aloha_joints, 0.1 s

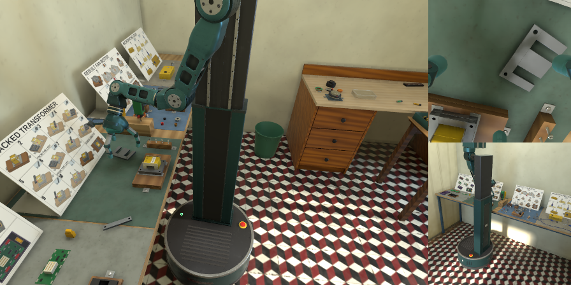R joints 100 16 75 40 -92 90, 80 -395 889, 0 1 -100, -99 16 0, 122, tips 0 -69 152, 60 35 153, -60 35 152. Torso joints 835. Base. Camera 843 117 1573, -78 -11 -61, -17 98 4
[1.750, 0.282, 1.304, 0.699, -1.599, 1.569, 0.83, 0.000, -0.069, 0.152, 0.060, 0.035, 0.153, -0.060, 0.035, 0.152, 0.835, 0.000, 0.000, 0.000]

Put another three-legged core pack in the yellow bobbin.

[1.758, 0.391, 1.070, 0.705, -1.488, 1.493, 0.82, 0.000, -0.069, 0.152, 0.061, 0.035, 0.153, -0.060, 0.035, 0.152, 0.835, 0.000, 0.000, 0.000]
